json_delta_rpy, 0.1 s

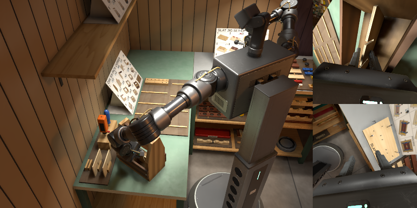R 430 -333 259, 33 -9 -94, 61 -74 29, 62. L 177 579 81, 21 -52 -83, -31 77 -56, 26. Base. Camera -741 923 1264, 68 -34 -65, -47 -88 -3

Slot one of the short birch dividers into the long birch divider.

{"left": {"position": {"x": 0.9, "y": -1.2, "z": 3.1}, "rotation": {"roll": -1.9, "pitch": -0.7, "yaw": 0.0}}}
